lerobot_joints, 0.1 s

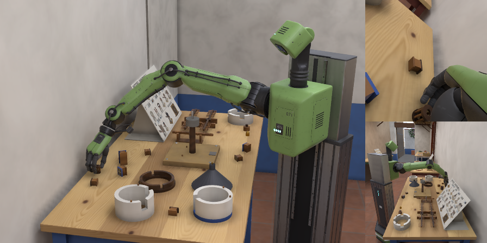R joints -52 116 65 25 100, 513 -601 822, 4 -17 -99, 97 22 0, 33, tips 15 23 124, 23 71 125, 6 71 125, -10 40 66. Torso joints 559. Base. Camera 1548 858 1643, -68 -65 -34, -69 72 0
{"j1.pos": -51.9, "j2.pos": 116.0, "j3.pos": 65.1, "j4.pos": 25.0, "j5.pos": 99.9, "grip.pos": 35, "thumb_x.pos": 15.5, "thumb_y.pos": 22.7, "thumb_z.pos": 124.1, "index_x.pos": 23.3, "index_y.pos": 71.4, "index_z.pos": 125.0, "middle_x.pos": 6.2, "middle_y.pos": 71.0, "middle_z.pos": 124.9, "ring_x.pos": -9.9, "ring_y.pos": 40.0, "ring_z.pos": 65.9, "t1.pos": 558.5, "forward.pos": 0.0, "left.pos": 0.0, "turn_left.pos": 0.0}

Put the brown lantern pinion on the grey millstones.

{"j1.pos": -51.9, "j2.pos": 116.0, "j3.pos": 65.1, "j4.pos": 25.0, "j5.pos": 99.9, "grip.pos": 28, "thumb_x.pos": 15.4, "thumb_y.pos": 26.0, "thumb_z.pos": 124.1, "index_x.pos": 23.3, "index_y.pos": 67.9, "index_z.pos": 125.0, "middle_x.pos": 6.2, "middle_y.pos": 67.0, "middle_z.pos": 124.9, "ring_x.pos": -9.9, "ring_y.pos": 40.2, "ring_z.pos": 65.1, "t1.pos": 558.5, "forward.pos": 0.0, "left.pos": 0.0, "turn_left.pos": 0.0}
